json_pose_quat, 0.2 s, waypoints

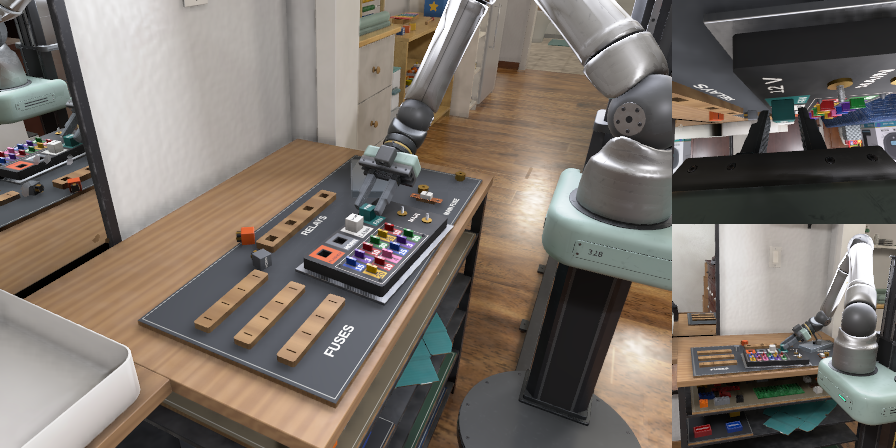R 138 -423 63, 82 -7 -57, 9 100 0, 33. Base. Camera 948 -71 521, -77 -41 -49, -47 88 0
{"arm": {"position": [0.138, -0.423, 0.063], "rotation": [0.461, 0.039, 0.886, -0.020], "gripper": 0.033}, "base": [0.000, 0.000, 0.000]}

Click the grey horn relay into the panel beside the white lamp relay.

{"arm": {"position": [0.141, -0.424, 0.082], "rotation": [0.418, 0.018, 0.907, -0.051]}}
